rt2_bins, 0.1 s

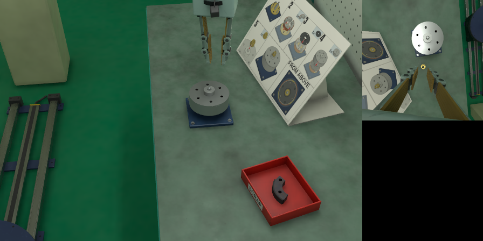R 917 279 135, 4 1 -100, -95 31 -3, 33. Camera 724 -930 999, 5 73 -68, 100 -9 -3

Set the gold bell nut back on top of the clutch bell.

0 128 129 114 127 130 132 207
